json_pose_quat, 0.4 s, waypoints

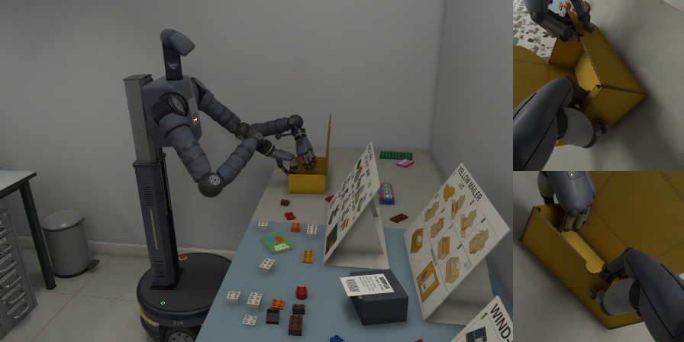R 525 -69 58, 21 0 -98, 96 18 21, 0, tips 18 44 122, 21 56 126, 6 53 125, -12 49 121, -27 49 109. L 612 72 36, 38 1 -92, 6 100 4, 4, tips 15 -39 123, 20 -57 124, 5 -57 124, -12 -58 121, -27 -57 109. Base. Camera 549 -1775 726, -9 93 -36, 100 8 -5
{"right": {"position": [0.525, -0.069, 0.058], "rotation": [0.082, 0.636, 0.765, 0.067], "gripper": 0.000, "thumb": [0.018, 0.044, 0.122], "index": [0.021, 0.056, 0.126], "middle": [0.006, 0.053, 0.125], "ring": [-0.012, 0.049, 0.121], "little": [-0.027, 0.049, 0.109]}, "left": {"position": [0.612, 0.072, 0.036], "rotation": [0.195, 0.033, 0.980, 0.011], "gripper": 0.004, "thumb": [0.015, -0.039, 0.123], "index": [0.020, -0.057, 0.124], "middle": [0.005, -0.057, 0.124], "ring": [-0.012, -0.058, 0.121], "little": [-0.027, -0.057, 0.109]}, "base": [0.000, 0.000, 0.000]}

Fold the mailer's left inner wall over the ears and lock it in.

{"right": {"position": [0.525, -0.070, 0.046], "rotation": [0.075, 0.637, 0.765, 0.058], "thumb": [0.022, 0.080, 0.098], "index": [0.019, 0.031, 0.112], "middle": [0.005, 0.041, 0.118], "ring": [-0.011, 0.044, 0.119], "little": [-0.027, 0.048, 0.109]}, "left": {"position": [0.620, 0.073, 0.024], "rotation": [0.328, 0.029, 0.944, -0.009], "gripper": 0.000, "thumb": [0.018, -0.059, 0.114], "index": [0.020, -0.046, 0.120], "middle": [0.005, -0.050, 0.120], "ring": [-0.012, -0.056, 0.120], "little": [-0.027, -0.055, 0.108]}}
